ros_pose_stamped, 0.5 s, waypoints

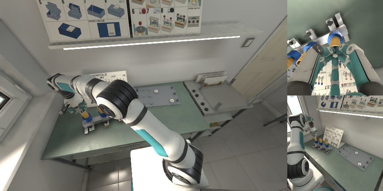R 480 525 216, 0 -1 -100, 93 37 0, 11, tips 0 -14 146, 14 -5 145, 8 11 145, -7 10 146, -12 -4 145. Base. Camera 19 176 816, 65 -12 -75, -18 -98 0
pose: {position: {x: 0.4800, y: 0.5254, z: 0.2157}, orientation: {x: 0.561, y: 0.828, z: -0.003, w: 0.001}}
gripper: {position: 0.0114}
thumb: {thumb_x: 0.0000, thumb_y: -0.0142, thumb_z: 0.1458}
index: {index_x: 0.0141, index_y: -0.0053, index_z: 0.1452}
middle: {middle_x: 0.0083, middle_y: 0.0114, middle_z: 0.1453}
ring: {ring_x: -0.0074, ring_y: 0.0104, ring_z: 0.1455}
little: {little_x: -0.0123, little_y: -0.0043, little_z: 0.1446}
base: {forward: 0.0000, left: 0.0000, turn_left: 0.000}

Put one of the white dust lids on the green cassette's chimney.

pose: {position: {x: 0.4800, y: 0.5253, z: 0.2156}, orientation: {x: 0.561, y: 0.828, z: -0.003, w: 0.001}}
gripper: {position: 0.0174}
thumb: {thumb_x: 0.0000, thumb_y: -0.0180, thumb_z: 0.1458}
index: {index_x: 0.0171, index_y: -0.0064, index_z: 0.1457}
middle: {middle_x: 0.0100, middle_y: 0.0142, middle_z: 0.1455}
ring: {ring_x: -0.0097, ring_y: 0.0134, ring_z: 0.1456}
little: {little_x: -0.0156, little_y: -0.0054, little_z: 0.1448}
